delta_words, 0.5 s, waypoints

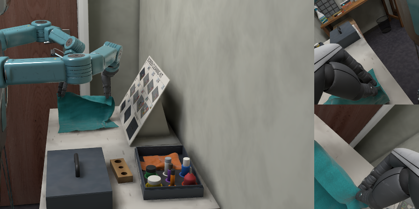R -196 556 1714, 2 99 -10, -18 10 98, 0, tips 15 39 124, 18 51 126, 5 48 125. L -385 547 1689, -24 96 -14, -19 9 98, 0, tips 14 -40 125, 20 -51 126, 5 -51 125. Base. Camera 665, 1 33 95, 100 -3 0

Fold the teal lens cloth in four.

R left 8 down 33 away 43 tipaway 1t502517494i502485494m500496498 L left 8 down 33 away 42 tipaway 1t503477491i500514494m500507496
